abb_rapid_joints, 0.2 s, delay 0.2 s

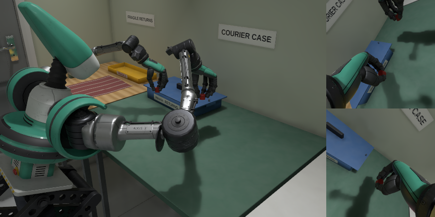R joints 115 59 -64 105 71 -93 45, 597 -248 165, 0 -1 -100, 100 -6 0, 12, tips 15 32 124, 20 56 125, 4 61 125, -12 53 122, -28 54 109. L joints 123 32 -79 102 82 -74 37, 563 -19 135, 0 -1 -100, -80 59 -1, 13, tips 15 -31 125, 21 -57 125, 4 -61 126, -12 -52 122, -28 -54 110. Torso joints 87. Base. Camera -209 -970 601, 58 69 -42, 76 -65 -2
T_ROB_R: MoveAbsJ [114.6,58.5,-63.9,105.3,71.4,-93.3,45.4], vmax, fine, tool0;
T_ROB_R: g_MoveTo 11.6;
T_ROB_R: Set_thumb [15.2,31.5,124.0];
T_ROB_R: Set_index [20.4,55.7,125.1];
T_ROB_R: Set_middle [4.1,60.6,125.5];
T_ROB_R: Set_ring [-12.3,52.6,121.8];
T_ROB_R: Set_little [-27.9,54.5,109.4];
T_ROB_L: MoveAbsJ [122.9,31.8,-79.0,101.9,82.1,-74.0,36.8], vmax, fine, tool0;
T_ROB_L: g_MoveTo 13.2;
T_ROB_L: Set_thumb [14.5,-30.7,124.5];
T_ROB_L: Set_index [20.7,-57.1,125.5];
T_ROB_L: Set_middle [3.9,-60.6,126.4];
T_ROB_L: Set_ring [-12.5,-52.0,121.9];
T_ROB_L: Set_little [-27.9,-54.3,109.6];
Set_torso [87.4];
Set_base [0.0,0.0,0.0];

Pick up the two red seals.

T_ROB_R: MoveAbsJ [114.1,49.0,-66.2,94.8,66.5,-90.7,44.2], vmax, fine, tool0;
T_ROB_R: g_MoveTo 0.3;
T_ROB_R: Set_thumb [16.2,46.1,119.5];
T_ROB_R: Set_index [19.8,49.3,122.9];
T_ROB_R: Set_middle [4.8,51.0,121.0];
T_ROB_R: Set_ring [-12.3,53.1,121.8];
T_ROB_L: MoveAbsJ [123.1,36.4,-81.1,93.3,80.3,-74.4,35.0], vmax, fine, tool0;
T_ROB_L: g_MoveTo 0.1;
T_ROB_L: Set_thumb [14.9,-42.6,121.3];
T_ROB_L: Set_index [21.0,-51.8,124.3];
T_ROB_L: Set_middle [3.9,-54.8,123.8];
T_ROB_L: Set_ring [-12.5,-51.9,121.9];
Set_base [0.1,0.0,0.0];
